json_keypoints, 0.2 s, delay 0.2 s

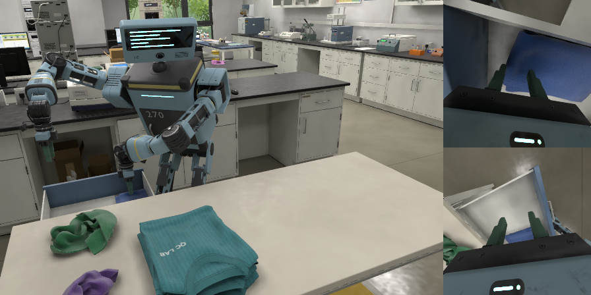R 533 -338 945, 1 0 -100, -87 -49 -1, 46. L 320 -113 704, 0 0 -100, 77 64 0, 44. Base. Camera 1608 795 1516, -88 -29 -37, -31 95 -3
{"right": {"points": [532.1, -338.1, 1065.0, 562.1, -321.4, 945.4, 504.4, -353.8, 944.7]}, "left": {"points": [320.5, -113.7, 824.1, 344.7, -92.7, 704.1, 295.4, -134.0, 704.1]}, "base": [0.0, 0.0, 0.000]}

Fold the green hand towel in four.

{"right": {"points": [531.8, -338.1, 1065.2, 561.9, -321.4, 945.5, 504.2, -353.8, 944.8]}, "left": {"points": [318.6, -114.1, 843.4, 336.4, -98.8, 721.4, 287.2, -139.9, 726.0]}, "base": [-0.1, -0.1, 0.000]}
